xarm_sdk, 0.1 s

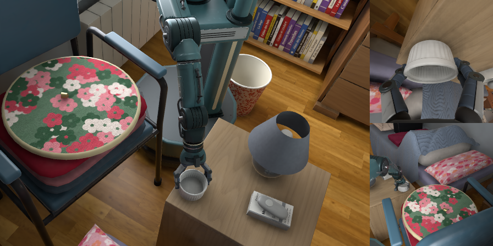R 184 567 533, 0 44 -90, -100 2 0, 79, tips 0 -49 122, 10 44 123, -10 46 123. Camera 474 1007 1468, -28 -56 -78, -95 28 14
arm.set_servo_cartesian([184.2, 567.2, 533.3, 179.8, 25.8, -91.0])
arm.set_gripper_position(634)
arm.move_thumb(0.0, -48.7, 122.5)
arm.move_index(9.7, 44.0, 123.4)
arm.move_middle(-9.7, 45.6, 123.2)

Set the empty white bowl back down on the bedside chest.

arm.set_servo_cartesian([184.2, 566.9, 533.5, 179.8, 25.8, -90.9])
arm.set_gripper_position(515)
arm.move_thumb(0.0, -29.7, 122.5)
arm.move_index(9.7, 28.0, 122.5)
arm.move_middle(-9.7, 28.6, 122.7)
